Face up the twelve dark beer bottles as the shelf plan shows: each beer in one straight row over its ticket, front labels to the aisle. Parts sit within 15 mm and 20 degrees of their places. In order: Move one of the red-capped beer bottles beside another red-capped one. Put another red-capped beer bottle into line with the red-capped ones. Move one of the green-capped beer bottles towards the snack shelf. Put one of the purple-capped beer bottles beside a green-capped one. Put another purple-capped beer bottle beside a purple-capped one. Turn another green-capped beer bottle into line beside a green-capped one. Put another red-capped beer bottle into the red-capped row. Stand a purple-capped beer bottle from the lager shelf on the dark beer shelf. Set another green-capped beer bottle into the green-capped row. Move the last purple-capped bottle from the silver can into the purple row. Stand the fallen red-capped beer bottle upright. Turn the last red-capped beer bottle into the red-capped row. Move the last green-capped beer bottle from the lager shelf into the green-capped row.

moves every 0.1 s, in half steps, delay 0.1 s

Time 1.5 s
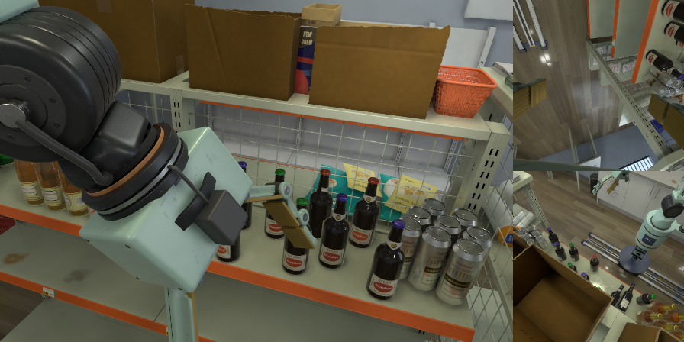C529 R511587322554583513539461583176e377440293

hold
B500497504
B500490515
B500480530
B500470544
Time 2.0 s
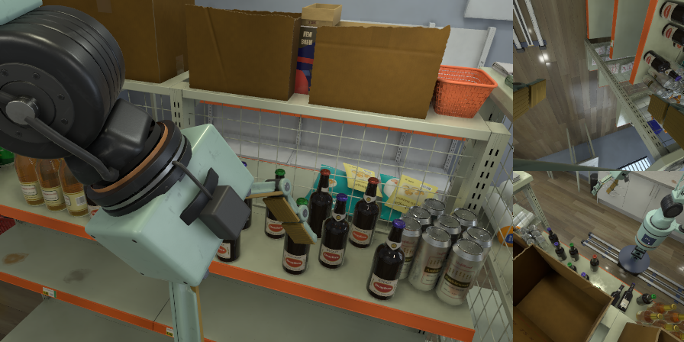C529 R513587327554583515536461585176e380440293

B498461557
B496454567
B494450573
B492448576
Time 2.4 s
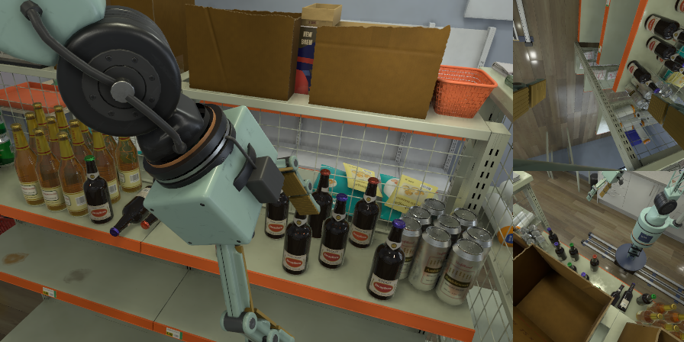C529 R520588346550583524521462590176e395440289

B489449577
B486452574
B485457567
B486464557
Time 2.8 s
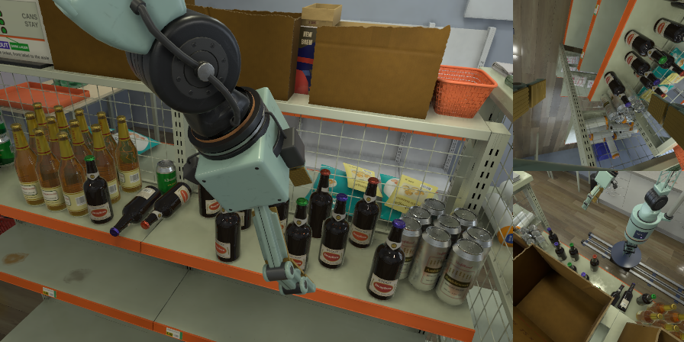C529 R522588363545583532504462592176e409441285

B488473545
B491482531
B495491516
hold
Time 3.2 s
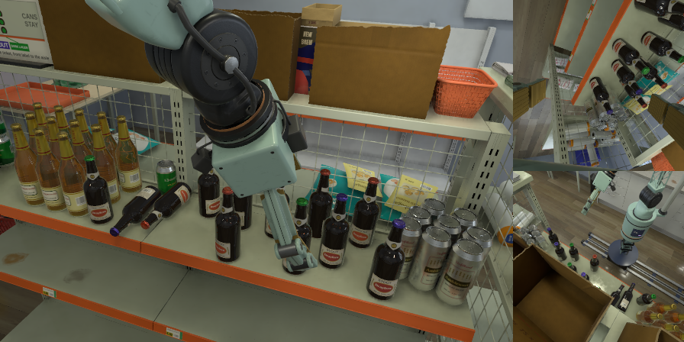C529 R522588373540583538493462592176e420440282

hold
hold
hold
hold
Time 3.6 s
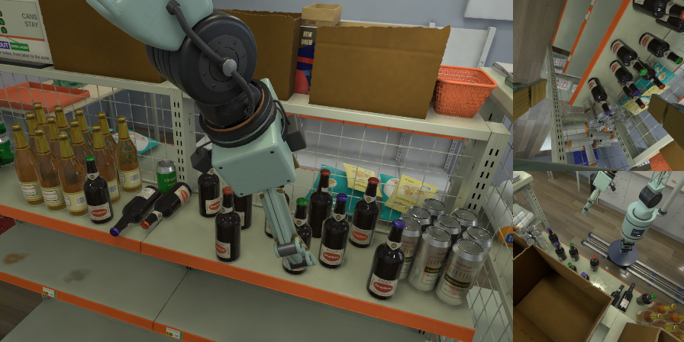C529 R521587374540583539492461592176e420440282

R500500500
R500504500
R500516500e500516500
R500530500e498532499
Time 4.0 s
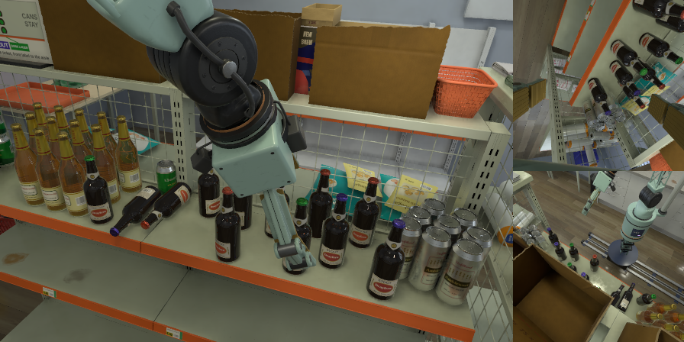C529 R521588374540583539492461592176e420440282

R500544500e500544500
R500552500e505544504
R500554500e505544506
R500548500e501544503
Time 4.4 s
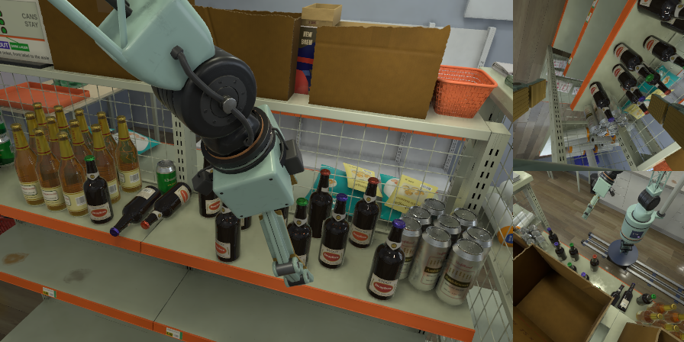C529 R521599374540583539492461592176e421450283

R500540500e498544499
R500540500e498544499
R502544501e502544501
R500544500e500544500
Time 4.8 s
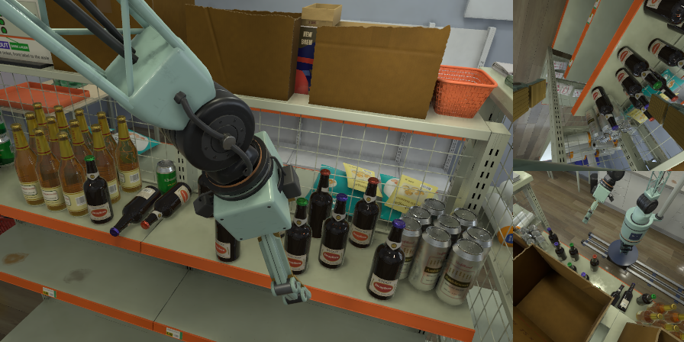C529 R521608374540583539492461592176e421459283

R500544500e500544500
R498540499e499544497
R500542500e498544499
R500540500e497544497
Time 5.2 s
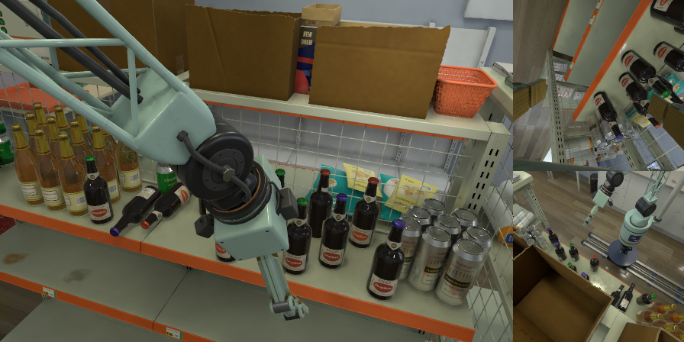C529 R521617374540583539492461592176e421468282

R500532500e494544494
R500516500e494528494
hold
hold
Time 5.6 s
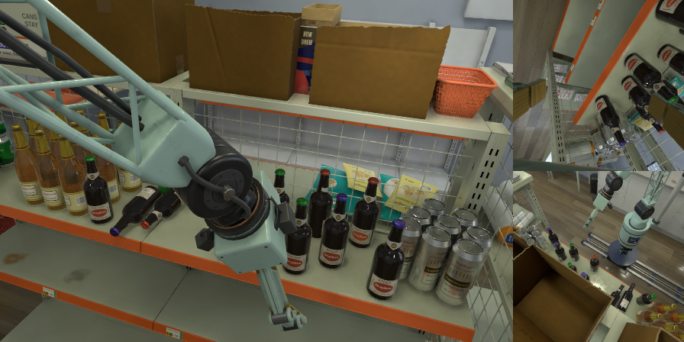C529 R521621374540583539492461592176e420474281

hold
hold
R502502501499502502500
R508506502500508506500
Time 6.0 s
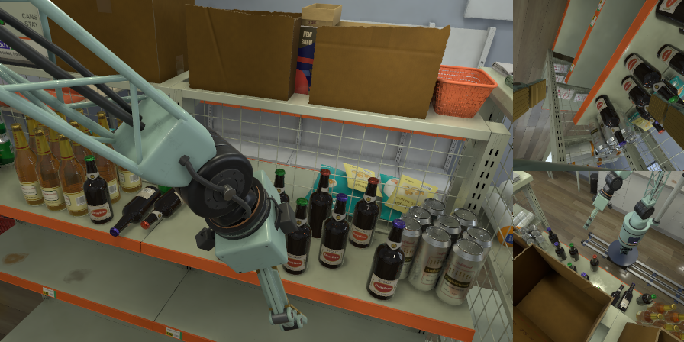C529 R521621374540583538493461592176e420474282

R518508508502516515500
R530512511502528526500
R539512514503538537500
R548508519503550543500
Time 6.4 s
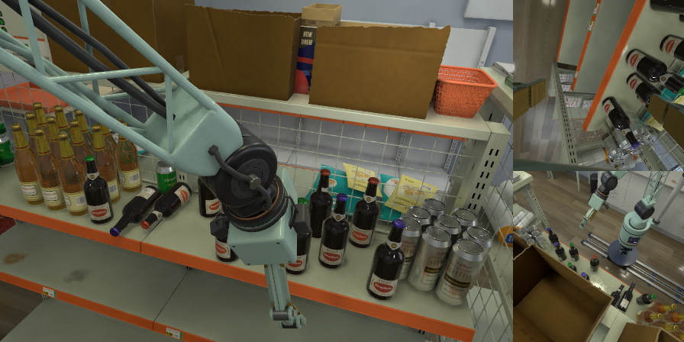C529 R526623375534588534511460591176e425474286

R554496521503560549500
R553470519503566549500
R550444516506568548500
R539412510508564542500
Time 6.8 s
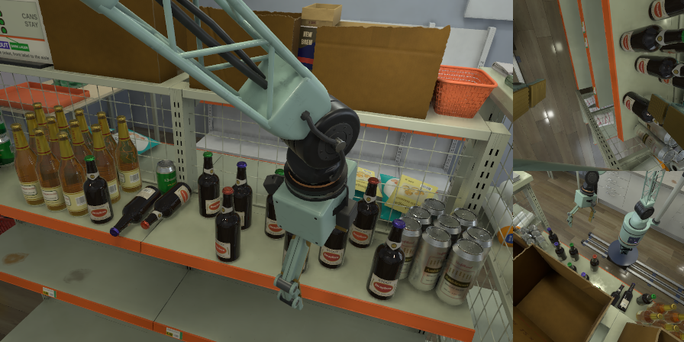C529 R537617379513596526566472569176e443478297

R532394506507558538500
R520380498507550530500
R508376494507544525500
R499376489508538521500
